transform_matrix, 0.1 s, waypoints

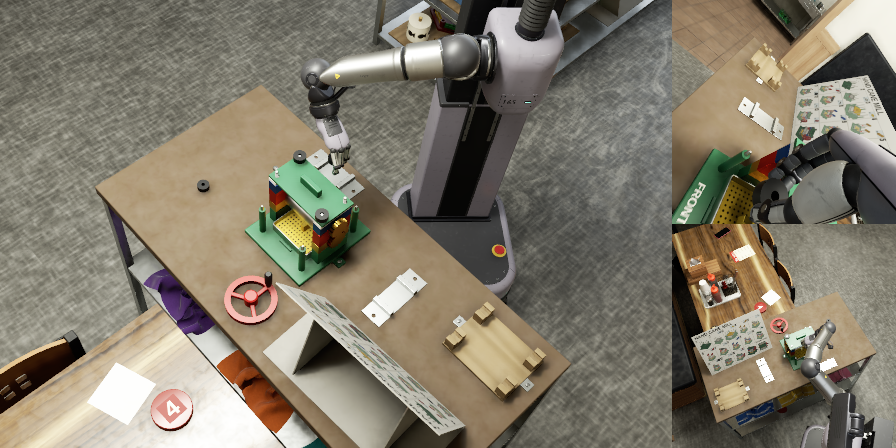R 306 -448 210, -1 0 -100, 92 39 -1, 21, tips 12 18 107, 17 51 105, 2 52 105, -11 73 102. Base. Camera 1411 -587 1646, -54 7 -84, 5 100 6
matrix: -0.388 0.921 -0.010 0.306 0.921 0.388 0.004 -0.448 0.008 -0.008 -1.000 0.210; gripper: 0.021; thumb: 0.012 0.018 0.107; index: 0.017 0.051 0.105; middle: 0.002 0.052 0.105; ring: -0.011 0.073 0.102
base: 0.000 0.000 0.000

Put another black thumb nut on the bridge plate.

matrix: -0.498 0.867 -0.007 0.344 0.867 0.498 0.003 -0.442 0.006 -0.004 -1.000 0.224; gripper: 0.006; thumb: 0.013 0.050 0.097; index: 0.017 0.035 0.099; middle: 0.004 0.037 0.098; ring: -0.010 0.073 0.102
